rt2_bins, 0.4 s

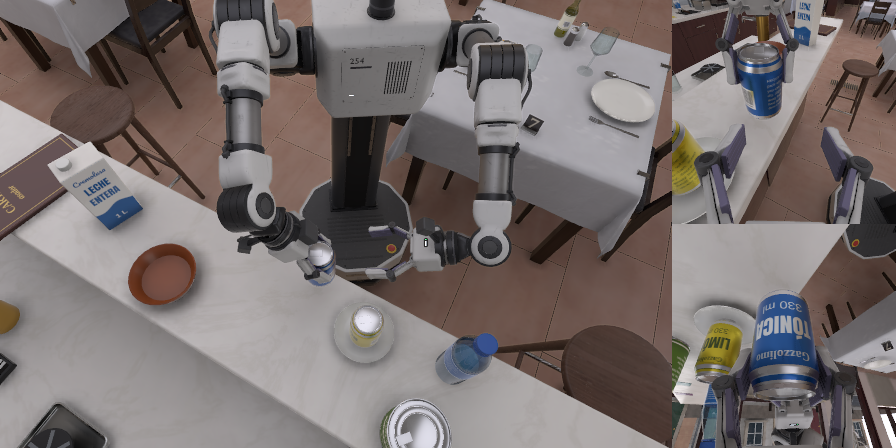R 652 -181 124, 4 50 -86, -100 7 0, 61. L 636 -83 109, -17 -92 -35, -98 19 0, 79. Camera 964 -186 818, -49 5 -87, 8 100 1

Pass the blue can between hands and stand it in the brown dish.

0 125 63 129 128 127 118 120 128 128 128 128 128 128 46
